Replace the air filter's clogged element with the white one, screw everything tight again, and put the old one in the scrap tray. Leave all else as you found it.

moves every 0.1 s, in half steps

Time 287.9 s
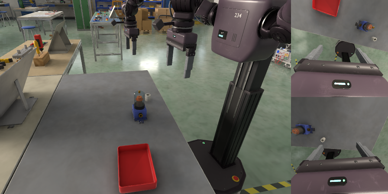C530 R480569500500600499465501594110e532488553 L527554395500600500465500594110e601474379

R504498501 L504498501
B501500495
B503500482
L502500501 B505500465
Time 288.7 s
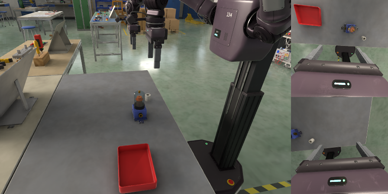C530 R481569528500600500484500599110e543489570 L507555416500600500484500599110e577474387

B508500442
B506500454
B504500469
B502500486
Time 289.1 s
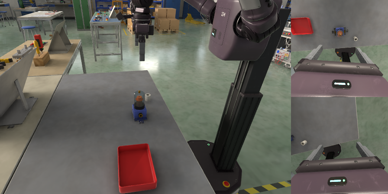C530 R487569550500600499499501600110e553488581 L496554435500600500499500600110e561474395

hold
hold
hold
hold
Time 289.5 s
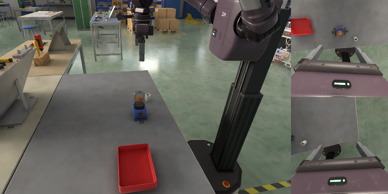C530 R487569549500600499499501600110e553488581 L496554434500600500499500600110e560474395

hold
L502504500500506500460
L502508500500520500460
L502516498500558500460
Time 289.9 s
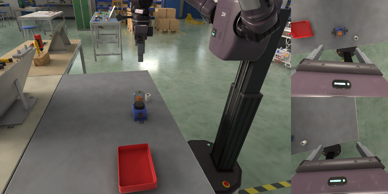C530 R486569549500600499499501600110e553489581 L496556435500600500512500599098e560474395

L502522498500594500462e498494514
L502528500500610500500e494498512
L500534502500614500500e486510504
L500544500500616500500e478524498
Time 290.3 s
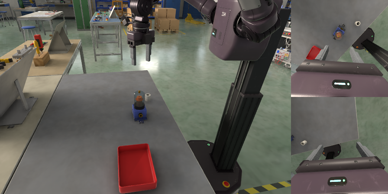C530 R487569549500600499499501600110e553488581 L495563435500600500581500558070e559474396

L498550498500616500500e476534492
L498554500502614500500e474540492
L498556500502614500500e474542492
L498558500500616502500e474542494
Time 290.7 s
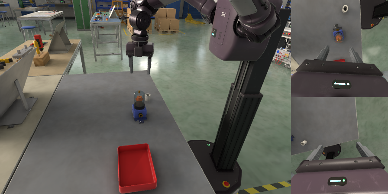C530 R486569549500600499499501600110e553489581 L494574435501600500599499485067e554482394

L500556500500616502500e474542496
L500556500500614500500e476540500
L500556500500614500500e478540500
L500556500500616502500e480542498
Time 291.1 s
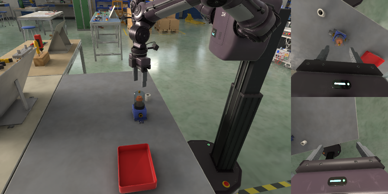C530 R486569549500600499499501600110e553488581 L494588435501600500542500409067e550490392

L500554500502616502500e482542498
L502550500500614500500e484536502
L504544500500614500500e484534504
L504538500500616500500e486530504
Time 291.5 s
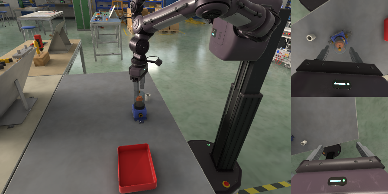C530 R486569549500600499499501600110e553488581 L494599435500600500457500410067e547498392

L502534498500614500500e490522504
L502528500500614500500e490520506
L502522500500616500500e492522502
L502516500502616500500e494514504
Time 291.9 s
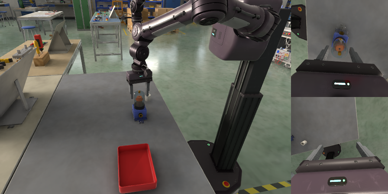C530 R486569549500600499499501600110e553488581 L494605435500600500403500475067e545502392

L502512498502614500500e496512502
L502508500500614500500
L504508500500612500500
L502506500500598500500
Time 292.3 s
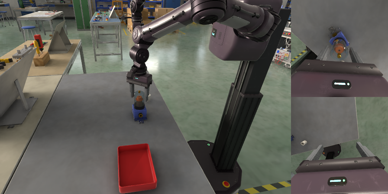C530 R486569549500600499499501600110e553488581 L494608435500600500417500556067e545502393

L504504498500576500500
L502502498500542502500
hold
L504500500500502500500
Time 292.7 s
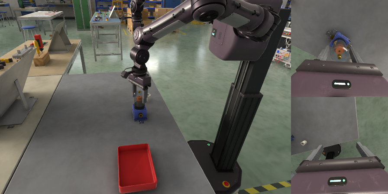C530 R486569549500600499499501600110e553488581 L493608435500600500435500576067e545500394

hold
L502500500
hold
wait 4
L506496498
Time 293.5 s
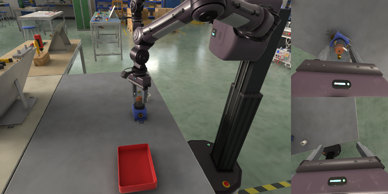C530 R486569549500600499499501600110e553488581 L493609435500600500436500576067e545500395

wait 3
L502500500500500500460
L502500500500500500460
L502498500500500500460
hold
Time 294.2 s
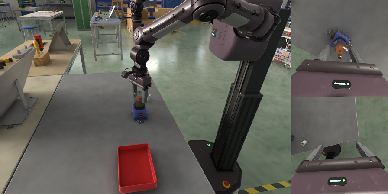C530 R486569549500600499499501600110e553488581 L494608435500600500435500576067e545500394

hold
L504498498500500500460
L504500498500500500490
L504500498500500500490
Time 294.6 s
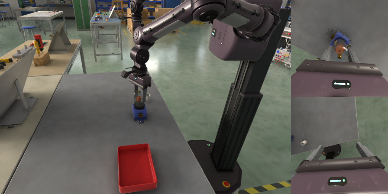C530 R486569549500600499499501600110e553488581 L494608435500600500436500576050e545500394

L504498498500490500490
L504498498500474500500
L504498498500450500500
L504498498500430500500
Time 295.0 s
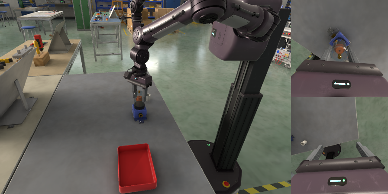C530 R486569549500600499499501600110e554488581 L494608435500600500418500558050e545501393

L504498498500412500500
L504498498500398500500
L504498498500390500500
L504498498500388500500
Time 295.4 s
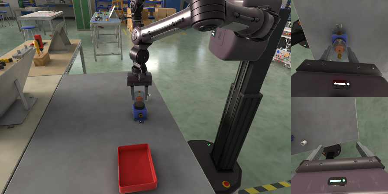C530 R486569549500600499499501600110e554488581 L493608435500600500401500484050e545507391

L506498498500388500500
L506498498500390500500e498520498
L506498498500390500500
L506498498500388500500
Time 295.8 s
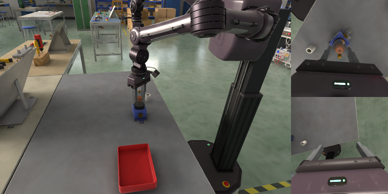C530 R486569549500600499499501600110e554489581 L493608435500600500446500416050e545511389

L506498498500388500500e496510504
L508498498500388500500
L508500500500390500500e496502506
L508500500500390500500e494498510
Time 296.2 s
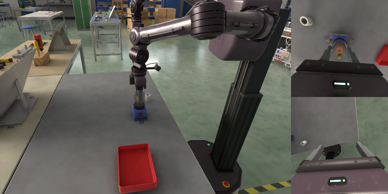C530 R486569549500600499499501600110e554488581 L493608435500600500527500404050e546513388

L508500500500388500500e496502506
L508500500500388500500e496502506
L508500500500390500500e496504506
L506500502500390500500e496502506
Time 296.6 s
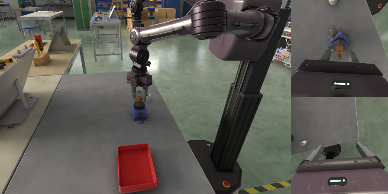C530 R486569549500600499499501600110e554488581 L493608435500600500590500457050e546512388

L506500502500390500500e494506508
L506500502500390500500e496500506
L506500502500388500500
L506500502500388500500e496502506
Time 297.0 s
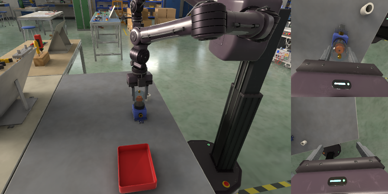C530 R486569549500600499499501600110e554489581 L494608435500600500596500529050e546513388

L504500502500390500500
L504500502500390500500e494498510
L504500502500388500500
L504500502500388500500e496500506
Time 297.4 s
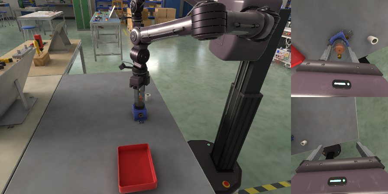C530 R487569549500600499499501600110e554489581 L494608435500600500532500595050e546513388

L504500500500390500500e496498506
L504500500500390500500
L504500500500414500500
L504500500500458500500
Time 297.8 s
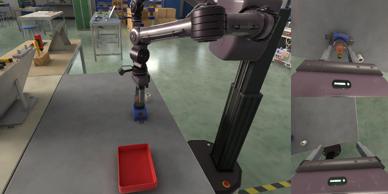C530 R486569549500600499499501600110e553488581 L494608435500600500464500593050e546515387

hold
hold
L504500500500504500510
L504500500500506500500
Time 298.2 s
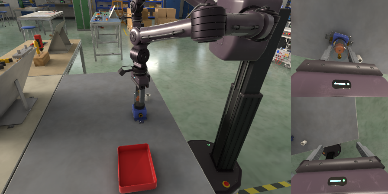C530 R486569549500600499499501600110e553488581 L494608435500600500464500593050e546515387

L504502498
L504502498500502500500
L504502498500512500500
L502498500500528500500e496488508
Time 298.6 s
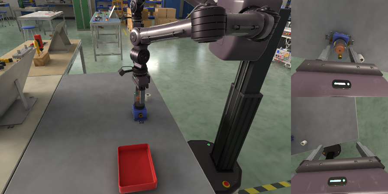C530 R486569549500600499499501600110e553488581 L494608435500600500471500596060e546515387

L502498500500564500500
L502496502500600500500
L502498502500616500500e496480510
L502498500502618500500
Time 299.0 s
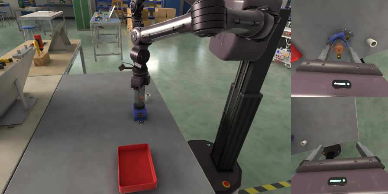C530 R486569549500600499499501600110e553488581 L494608435500600500544500590060e545511389

L502498498500618500500e496474514
L502498498500618500500
L502498500500616500500
L502498500500616500500
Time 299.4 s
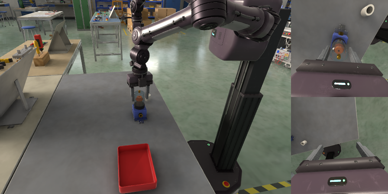C530 R486569549500600499499501600110e553489581 L494608435500600500597500522060e545506391

L502498500500618500500e496494510
L502498500500618500500e496506504
L504500498500618500500
L504500498502618500500e498500504
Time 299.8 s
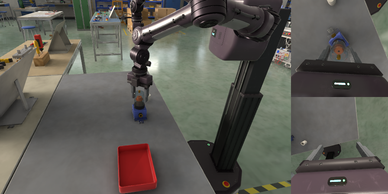C530 R486569549500600499499501600110e553488581 L494608435501600500578499438060e545504392

L502498500502618500500e498508500
L502498500500618502500
L502498500500618502500e496502506
L502498500500618500500
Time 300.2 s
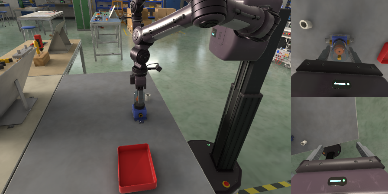C530 R487569549500600499499501600110e553488581 L494608435500600500500500400060e545504391

L502500498500616500500e496504506
L502498500500616500500e496510502
L504498500500618500500
L504500498500618500500e496502506
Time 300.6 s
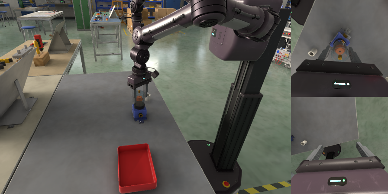C530 R486569549500600499499501600110e553488581 L494608435500600500422500438060e545504392

L502500500500618500500
L502498500500618500500e496506504
L502496500500618500500
L502500498500618500500
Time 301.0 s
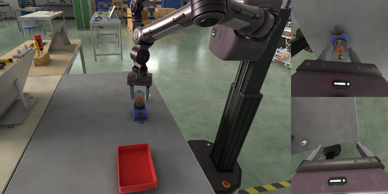C530 R486569549500600499499501600110e553488581 L494608435500600500402500522060e545504392

L502498500500618500500
L504498500500610500500
L504498500500568500500
hold
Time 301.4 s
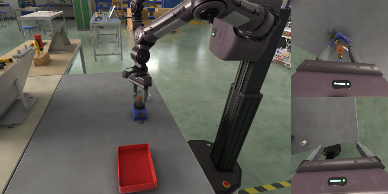C530 R486569549500600499499501600110e553488581 L494608435500600500434500575060e545499395

L502498498500502500500
hold
L502500498500500500484
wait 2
L502498500
hold
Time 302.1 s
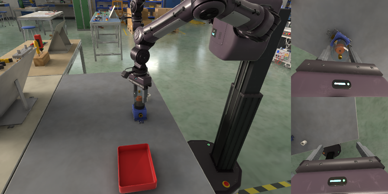C530 R486569549500600499499501600110e553488581 L494608435500600500435500576060e545499395

hold
hold
hold
L504498498500492500500
